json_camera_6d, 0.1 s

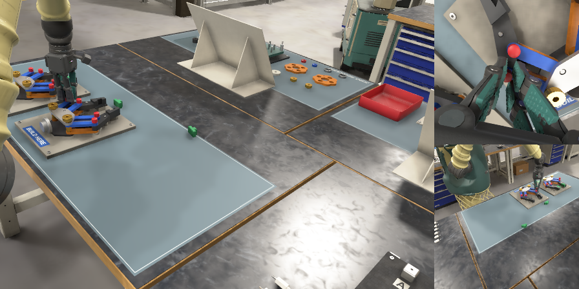R -482 -160 1235, -9 83 55, -17 53 -83, 11. Base. Camera 648, 9 -84 -54
{"arm": {"position": [-0.482, -0.160, 1.235], "rotation": [0.981, 0.167, -0.096, -0.171, 0.530, -0.831], "gripper": 0.011}, "base": [0.000, 0.000, 0.000]}

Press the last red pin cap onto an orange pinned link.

{"arm": {"position": [-0.482, -0.156, 1.238], "rotation": [0.981, 0.166, -0.096, -0.171, 0.527, -0.833], "gripper": 0.000}, "base": [0.000, 0.000, 0.000]}
